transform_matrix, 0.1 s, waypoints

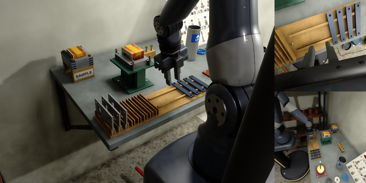R 396 -131 90, 2 -23 -97, 0 -97 23, 30. Base. Camera -153 405 566, 67 -47 -58, -56 -83 1
matrix: 1.000 -0.001 0.019 0.396 0.003 -0.974 -0.227 -0.131 0.019 0.227 -0.974 0.090; gripper: 0.030
base: 0.000 0.000 0.000

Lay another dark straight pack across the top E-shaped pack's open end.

matrix: 1.000 0.005 0.028 0.371 0.006 -0.999 -0.040 -0.182 0.027 0.040 -0.999 0.063
